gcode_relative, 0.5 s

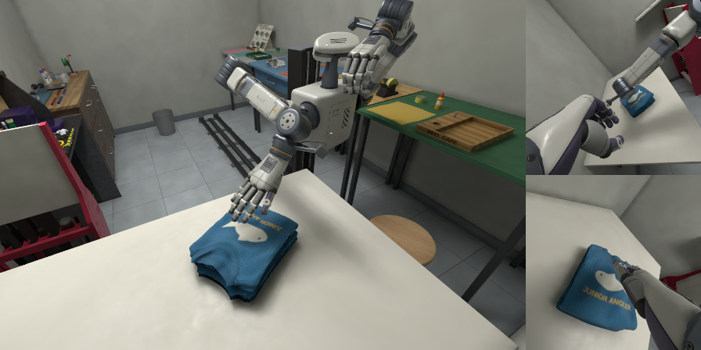R 377 -615 900, -2 -4 -100, 12 -99 4, 28, tips 55 104 75, 26 141 100, 5 153 102, -18 145 97, -39 121 88. L 370 -306 1143, 5 -25 -97, -13 96 -25, 22, tips 15 -28 124, 21 -66 125, 4 -65 125, -13 -67 121, -28 -68 109. Base. Camera 777 -917 1362, -66 48 -58, 61 79 -5

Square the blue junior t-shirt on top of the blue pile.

T1 G91 G1 X-20.1 Y55.9 Z-9.4 A-2.3 B0.2 C-3.9 S28.2
T2 G91 G1 X0.0 Y0.0 Z0.0 A0.0 B0.0 C0.0 S22.9
